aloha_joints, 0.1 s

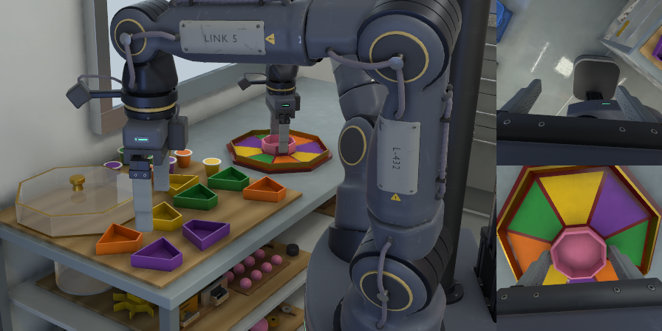R joints 53 24 -15 86 -2 52 -80, 248 -636 34, 0 0 -100, 26 -97 0, 84. L joints -23 6 -6 96 -19 84 20, 386 198 265, 0 0 -100, 0 -100 0, 110. Torso joints 508. Base. Camera 202 1103 705, 6 -92 -39, -100 -7 2
[-0.403, 0.104, -0.110, 1.676, -0.325, 1.473, 0.344, 1.00, 0.929, 0.425, -0.268, 1.499, -0.034, 0.909, -1.399, 0.77, 0.508, 0.000, 0.000, 0.000]

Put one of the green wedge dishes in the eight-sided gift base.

[-0.403, 0.104, -0.110, 1.676, -0.325, 1.473, 0.343, 1.00, 0.928, 0.418, -0.269, 1.497, -0.035, 0.917, -1.399, 0.81, 0.508, 0.000, 0.000, 0.000]
